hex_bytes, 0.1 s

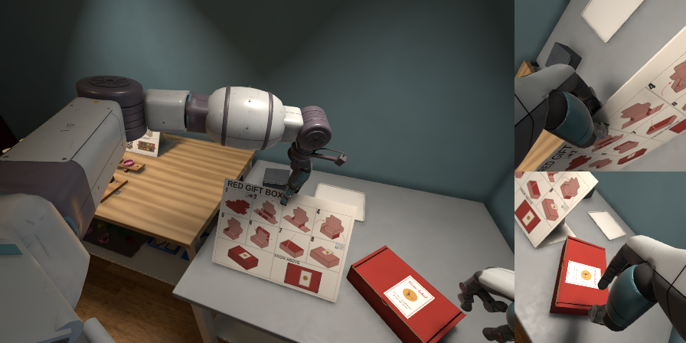R 458 532 220, 1 100 -1, -13 1 99, 18, tips 21 32 153, 23 85 154, 9 55 93. L 89 505 550, -45 83 -34, -29 -49 -82, 1, tips 21 -50 152, 29 -72 154, 6 -72 153. Base. Head 35 36. Camera 751, 0 59 81, 100 0 0

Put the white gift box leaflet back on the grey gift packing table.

800800800800800800BE38007EA8008018147FD800800800800800800800800800FD78008008008017EC8028007EE801800800800800800
